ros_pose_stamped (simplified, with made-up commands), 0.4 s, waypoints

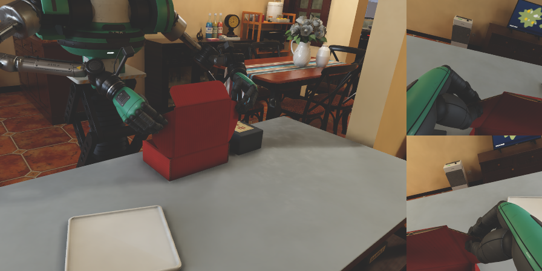R 532 -82 189, 27 71 -65, 94 -35 1, 0, tips 16 39 124, 22 51 126, 4 52 124, -13 52 122, -27 49 109. L 535 202 193, 25 -72 -64, -94 -33 0, 0, tips 15 -39 124, 19 -51 125, 3 -52 124, -13 -52 122, -28 -49 110. Base. Camera 1246 -536 503, -70 60 -38, 63 78 6
right_pose: {position: {x: 0.5324, y: -0.0820, z: 0.1891}, orientation: {x: -0.744, y: -0.519, z: -0.348, w: 0.235}}
right_gripper: {position: 0.0000}
right_thumb: {thumb_x: 0.0157, thumb_y: 0.0393, thumb_z: 0.1242}
right_index: {index_x: 0.0217, index_y: 0.0510, index_z: 0.1257}
right_middle: {middle_x: 0.0036, middle_y: 0.0520, middle_z: 0.1241}
right_ring: {ring_x: -0.0133, ring_y: 0.0516, ring_z: 0.1224}
right_little: {little_x: -0.0274, little_y: 0.0493, little_z: 0.1094}
left_pose: {position: {x: 0.5353, y: 0.2017, z: 0.1930}, orientation: {x: 0.738, y: -0.526, z: 0.345, w: 0.245}}
left_gripper: {position: 0.0000}
left_thumb: {thumb_x: 0.0148, thumb_y: -0.0391, thumb_z: 0.1236}
left_index: {index_x: 0.0189, index_y: -0.0510, index_z: 0.1251}
left_middle: {middle_x: 0.0032, middle_y: -0.0519, middle_z: 0.1244}
left_ring: {ring_x: -0.0128, ring_y: -0.0521, ring_z: 0.1222}
left_little: {little_x: -0.0280, little_y: -0.0486, little_z: 0.1095}
base: {forward: 0.0000, left: 0.0000, turn_left: 0.000}

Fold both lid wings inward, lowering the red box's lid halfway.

right_pose: {position: {x: 0.5219, y: -0.0751, z: 0.1904}, orientation: {x: -0.819, y: -0.382, z: -0.389, w: 0.178}}
right_thumb: {thumb_x: 0.0194, thumb_y: 0.0702, thumb_z: 0.1083}
right_index: {index_x: 0.0190, index_y: 0.0325, index_z: 0.1177}
right_middle: {middle_x: 0.0041, middle_y: 0.0458, middle_z: 0.1212}
right_ring: {ring_x: -0.0120, ring_y: 0.0450, ring_z: 0.1195}
right_little: {little_x: -0.0274, little_y: 0.0492, little_z: 0.1094}
left_pose: {position: {x: 0.5245, y: 0.1941, z: 0.1941}, orientation: {x: 0.817, y: -0.391, z: 0.379, w: 0.188}}
left_thumb: {thumb_x: 0.0192, thumb_y: -0.0686, thumb_z: 0.1089}
left_index: {index_x: 0.0195, index_y: -0.0348, index_z: 0.1178}
left_middle: {middle_x: 0.0041, middle_y: -0.0454, middle_z: 0.1210}
left_ring: {ring_x: -0.0118, ring_y: -0.0457, ring_z: 0.1202}
left_little: {little_x: -0.0279, little_y: -0.0486, little_z: 0.1095}
base: {forward: 0.0001, left: -0.0004, turn_left: 0.000}
